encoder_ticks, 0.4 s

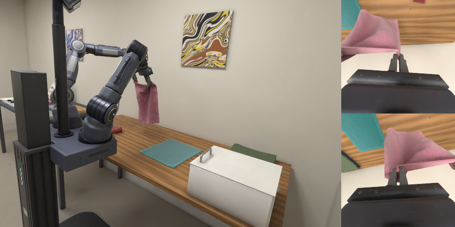R joints -21 34 23 70 -48 77 54, 562 -40 440, 43 -6 -90, 15 99 0, 6. L joints -10 26 14 72 -32 66 18, 588 128 442, 43 -7 -90, 16 99 0, 5. Torso joints 592. Base. Camera -455 -973 550, 80 56 -23, 59 -80 8
1813,2436,2307,2840,1498,2921,2665,6,1929,2345,2209,2867,1684,2798,2249,5,592,0,0,2048

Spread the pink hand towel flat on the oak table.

1813,2436,2305,2841,1496,2922,2667,5,1930,2345,2209,2867,1683,2798,2247,5,592,0,-1,2046
